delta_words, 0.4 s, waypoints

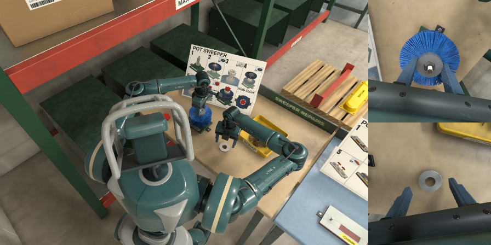R 189 1017 691, -2 100 -1, 91 1 -41, 74. L 70 953 846, 0 100 0, -50 -1 -86, 48. Base. Camera 1064, -1 78 63, 100 2 0

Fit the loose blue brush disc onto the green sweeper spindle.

L down 5 tipaway 0 close 10
